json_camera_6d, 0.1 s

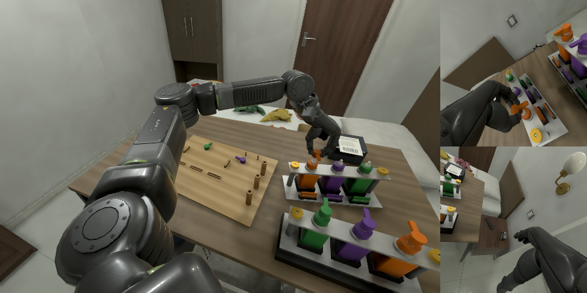R 489 242 2, 3 78 62, 81 -38 45, 96, tips 15 -12 123, 21 106 124, 4 106 125, -13 107 122, -28 104 102. L 297 15 562, 3 78 62, -99 -8 14, 15, tips 15 -32 124, 25 -61 125, 7 -63 125, -10 -43 56, -22 -42 51. Base. Head 54 37. Camera 1397, -3 -78 -62
{"right": {"position": [0.489, 0.242, 0.002], "rotation": [-0.588, -0.490, 0.644, 0.809, -0.384, 0.446], "gripper": 0.096, "thumb": [0.015, -0.012, 0.123], "index": [0.021, 0.106, 0.124], "middle": [0.004, 0.106, 0.125], "ring": [-0.013, 0.107, 0.122], "little": [-0.028, 0.104, 0.102]}, "left": {"position": [0.297, 0.015, 0.562], "rotation": [-0.154, 0.619, -0.771, -0.988, -0.075, 0.137], "gripper": 0.015, "thumb": [0.015, -0.032, 0.124], "index": [0.025, -0.061, 0.125], "middle": [0.007, -0.063, 0.125], "ring": [-0.010, -0.043, 0.056], "little": [-0.022, -0.042, 0.051]}, "base": [0.000, 0.000, 0.000], "head": [0.942, 0.647]}

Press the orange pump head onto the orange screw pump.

{"right": {"position": [0.489, 0.242, 0.002], "rotation": [-0.588, -0.490, 0.644, 0.809, -0.384, 0.446], "gripper": 0.096, "thumb": [0.015, -0.012, 0.123], "index": [0.021, 0.106, 0.124], "middle": [0.004, 0.106, 0.125], "ring": [-0.013, 0.107, 0.122], "little": [-0.028, 0.104, 0.102]}, "left": {"position": [0.297, 0.019, 0.564], "rotation": [-0.122, 0.631, -0.766, -0.992, -0.050, 0.117], "gripper": 0.000, "thumb": [0.018, -0.058, 0.114], "index": [0.022, -0.049, 0.121], "middle": [0.006, -0.049, 0.119], "ring": [-0.010, -0.043, 0.056], "little": [-0.021, -0.042, 0.051]}, "base": [0.000, 0.000, 0.000], "head": [0.942, 0.647]}
